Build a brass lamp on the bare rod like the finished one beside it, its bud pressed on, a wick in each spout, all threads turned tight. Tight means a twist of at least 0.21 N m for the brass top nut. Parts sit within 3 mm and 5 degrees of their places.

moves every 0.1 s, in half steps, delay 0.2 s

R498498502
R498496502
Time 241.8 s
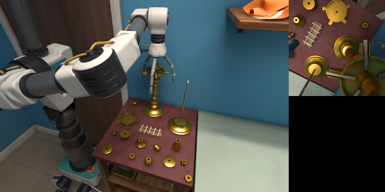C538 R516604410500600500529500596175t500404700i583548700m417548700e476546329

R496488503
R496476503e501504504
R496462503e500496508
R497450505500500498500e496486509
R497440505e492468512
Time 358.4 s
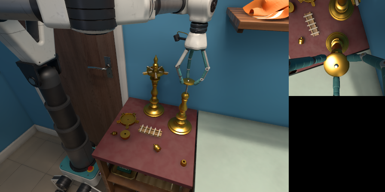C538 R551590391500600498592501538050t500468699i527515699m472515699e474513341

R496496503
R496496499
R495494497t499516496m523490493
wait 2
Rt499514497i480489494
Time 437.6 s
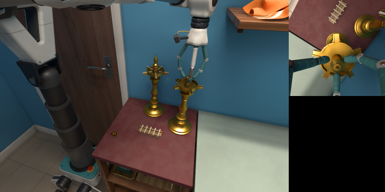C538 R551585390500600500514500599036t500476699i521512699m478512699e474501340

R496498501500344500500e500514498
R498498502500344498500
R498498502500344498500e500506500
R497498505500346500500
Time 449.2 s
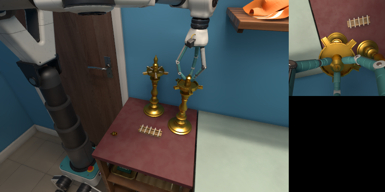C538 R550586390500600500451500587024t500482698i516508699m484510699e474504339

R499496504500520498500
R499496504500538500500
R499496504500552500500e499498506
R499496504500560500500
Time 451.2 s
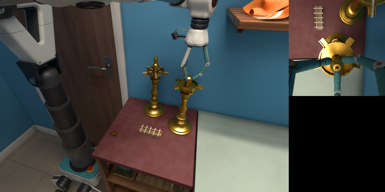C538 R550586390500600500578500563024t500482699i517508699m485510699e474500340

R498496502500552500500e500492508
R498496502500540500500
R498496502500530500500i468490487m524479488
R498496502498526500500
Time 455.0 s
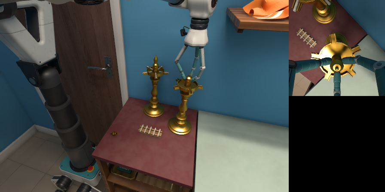C538 R551586391501600500600499494024t500482698i516509699m485510698e474498340

R486466503t500499500i501501500m499500500
R467450499500504498500t500498500i501501500m499500500
R442444496500506498500t500497500i501500499m499500499
R404456490499508496500t500493500i506503500m494503500e472436416
R370478483497510496500t500492501i507504500m493504501
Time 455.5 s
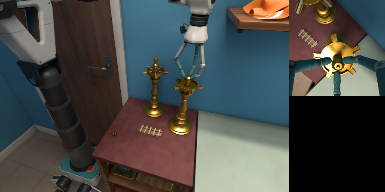C538 R549583391501600500600499493027t500480699i518510699m483511699e473496338

R348516477498510498500m494503501
R340550477500510498500
R344584478500510500500t500499500i502501500e468498415
R353604480500508500500e475512432
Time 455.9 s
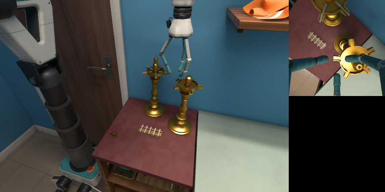C538 R533578388504600499599496488043t500472699i524514699m476514699e468486323

R361616482500506500500m499500500
R368624485500506500500
R372628484500506500500
R374632486500506500500
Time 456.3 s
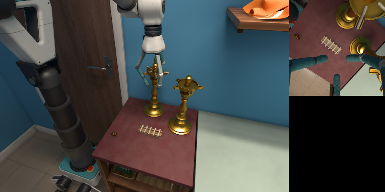C538 R510592384505600498599495484045t500471699i526515699m475514699e463486311

R376632483500506498500
R376632485500506498500e498592470
R376630483502506498500e493610467
R374630486502508498500e476648456
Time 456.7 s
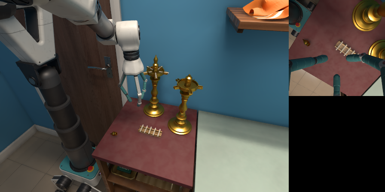C538 R491613381506600498598494480046t500471699i526515699m475514699e463496306

R376630485501508496500e451690441
R383628486499508496500e428712440
R407614487499508496500e418692450
R435594491e427646466
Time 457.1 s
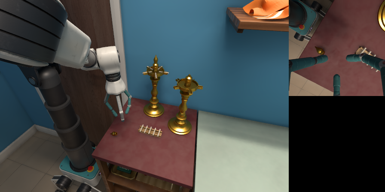C538 R472634378507600498597493477046t500471699i526515699m475514699e461517300

R462562496
hold
hold
hold
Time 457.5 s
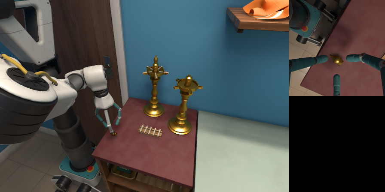C538 R460650376508600497596492473046t500471699i526515699m475514699e450543294

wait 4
R500498500
hold
hold
hold
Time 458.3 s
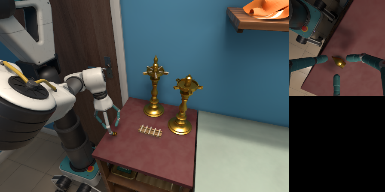C538 R459651376508600497596491473046t500471699i526515699m475514699e449545294

R500516500500508498500
R500532498500514498500
R500544498500514498500
R500546500e477540499
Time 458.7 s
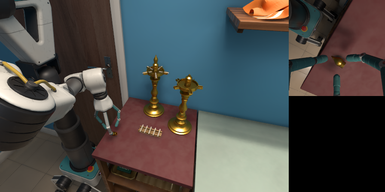C538 R459652376509600497595491472046t500471699i526515699m475514699e449545294

R500534502e479534498
Re485520495
hold
hold
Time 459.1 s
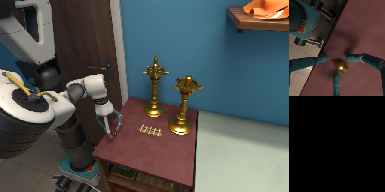C538 R460659375509600497594491467046t500471699i526515699m475514699e446551294

hold
Ri493496500m507496500
Ri494496501m507497501
Ri493496501m507496501
Ri493496500m507496500
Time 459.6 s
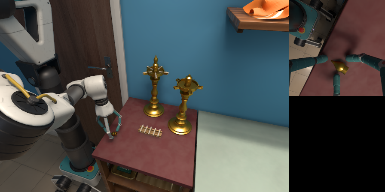C538 R460660375509600497594490467041t500471699i523513699m478513699e445552294

Ri493497499
hold
Ri494497499m505498499
Ri492496498m508498498
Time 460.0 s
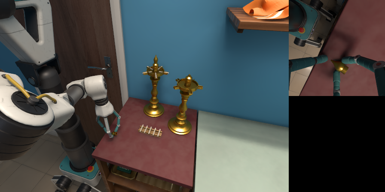C538 R460660375509600497594490467031t500471699i516509700m484508700e445552294

Ri490496498m510497497
Ri489497498m513497497
Ri488499497m514498496
Ri487500496m514499496
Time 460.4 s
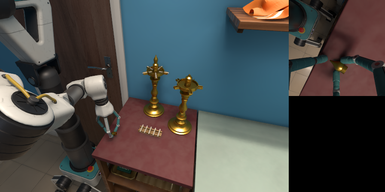C538 R460660375509600497594490467029t500471699i515507700m484508700e445552294

hold
hold
R504476501506506499500
R515450503514514499500
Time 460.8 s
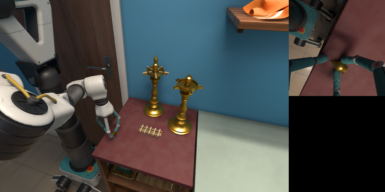C538 R460660375509600497594490467029t500471699i515507700m485508700e445552294

R538414504531528502500e465452432
R562390505544540505500e454436416
R585374507555548509500e444426410
R600370510560552512500e441428416
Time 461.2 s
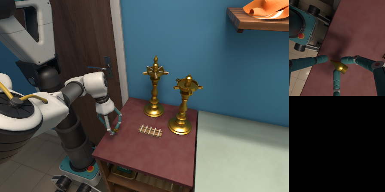C538 R463652376509599505591494458029t500471699i515507700m485508700e443549290

R609370512563554515500e447436432
R615374514563552517500e456444446
R619376514565550517500e465452458
R621378513565548517500
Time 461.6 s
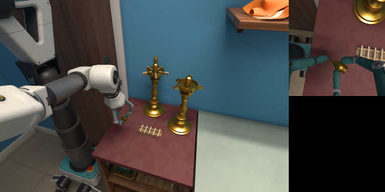C538 R478633379508594534575517436029t500471699i515508700m485508700e435539277

R621380511565544517500
R621384511567542519500
R623386511569540518500
R623390513574538519500
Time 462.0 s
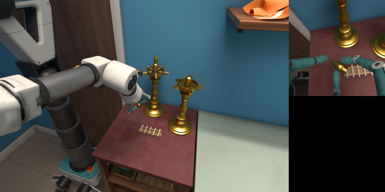C538 R497613383511578561555547431029t500471699i515508700m485508700e431532272

R623394513580536520500
R625400512587532523500
R629408512598530526500
R632414513607526531500e517656601
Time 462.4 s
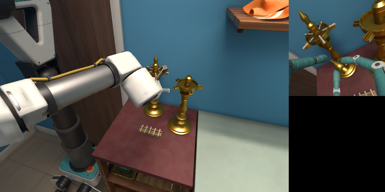C538 R517595386519551584536576446029t500471699i515508700m485508700e430536272

R625428512611518532500e524676644
R617444510607512531500e534670679
R597468506591506526500e543632683
R577488504572502522500e548580661
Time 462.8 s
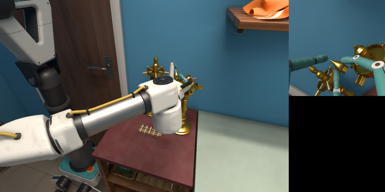C538 R538579389525504597517598491029t500471699i515508700m485508700e433557286

R546500505546500513500e540538610
R522502506524500507500
hold
hold
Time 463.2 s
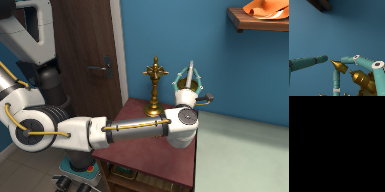C538 R550575389528472592506596528029t500471699i515508700m485508700e440574311

hold
hold
hold
hold
R497496505
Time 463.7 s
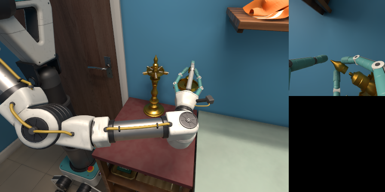C538 R550575389528470591505595530029t500471699i515508700m485508700e441574314

hold
R497496505
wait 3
R496502503502502498500
R495506503501504496500
R495510503
R495510503502502498500
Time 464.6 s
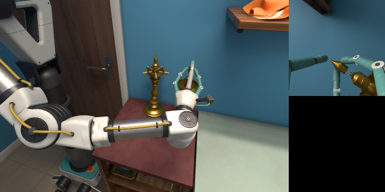C538 R550574389528470591506595530029t500471699i515508700m485508700e441575314

R496508503
R498508502
R498506502
R498506502
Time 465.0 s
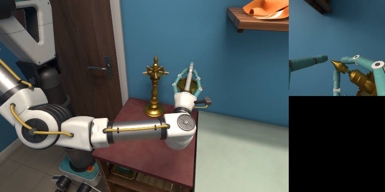C538 R550576389529468590508595531029t500471699i515508700m485508700e440576315

R498506502
R498506502
hold
hold
